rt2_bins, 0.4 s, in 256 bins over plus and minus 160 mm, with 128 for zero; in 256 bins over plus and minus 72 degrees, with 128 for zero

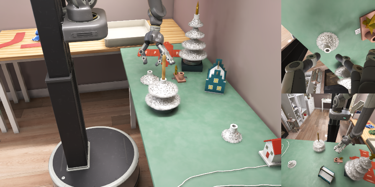R 403 78 118, -17 -30 -94, 87 -50 1, 48, tips 0 -37 176, 30 123 159, 0 34 178, -30 124 157. Camera 147 -1252 793, 12 83 -55, 99 -15 -2

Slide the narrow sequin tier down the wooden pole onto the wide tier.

0 128 129 125 128 128 128 175 128 128 128 128 128 128 128 128 128 128 128 128
